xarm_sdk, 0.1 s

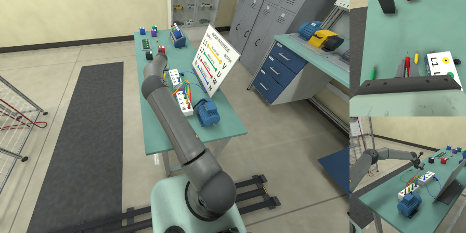R 869 44 62, 65 -3 -76, -5 -100 0, 11. Camera 5 134 653, 58 -13 -80, -22 -98 0
arm.set_servo_cartesian([868.8, 43.9, 62.4, 179.7, -40.3, -2.5])
arm.set_gripper_position(88)

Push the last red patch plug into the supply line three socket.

arm.set_servo_cartesian([862.5, 37.5, 112.3, 173.8, -39.5, 4.3])
arm.set_gripper_position(3)
